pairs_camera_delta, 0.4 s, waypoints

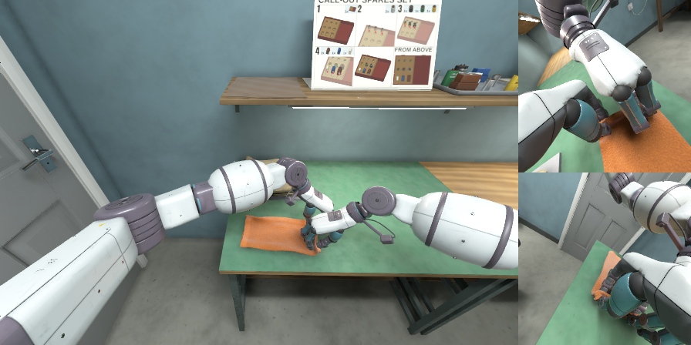R 193 247 666, -15 78 61, -98 -18 -1, 3, tips 22 48 152, 29 72 154, 5 71 154. L 207 194 733, -3 80 61, -99 -8 7, 0, tips 21 -47 154, 30 -67 156, 6 -66 155. Base. Head 0 37. Camera 1403, 0 -80 -60

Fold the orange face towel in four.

R: position x=-3 y=-10 z=-6 rotation rx=+0.0 ry=+0.7 rz=-1.2 grip=-3 thumb thumb_x=+1 thumb_y=+14 thumb_z=-5 index index_x=+0 index_y=-10 index_z=-4 middle middle_x=+1 middle_y=-4 middle_z=-2 | L: position x=-3 y=-9 z=-6 rotation rx=+0.0 ry=+1.0 rz=-1.2 thumb thumb_x=+2 thumb_y=-21 thumb_z=-8 index index_x=-1 index_y=+15 index_z=-6 middle middle_x=+0 middle_y=+8 middle_z=-4 | base forward=+0 left=+0 turn_left=+0.0
